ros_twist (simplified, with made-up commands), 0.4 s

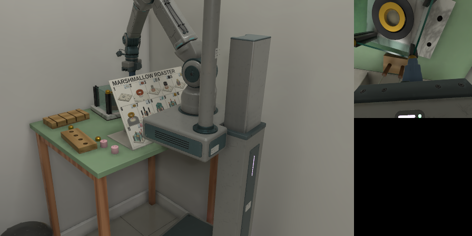R 548 -97 164, 0 0 -100, 16 -99 0, 0. Base. Camera -640 1029 617, 57 -73 -37, -78 -62 2

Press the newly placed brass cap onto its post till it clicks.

twist: {linear: {x: 0.007, y: 0.057, z: 0.038}, angular: {x: 0.00, y: 0.00, z: 0.00}}
gripper: {position: 0.015}
cmd_vel: {linear: {x: 0.000, y: 0.000}, angular: {z: 0.000}}
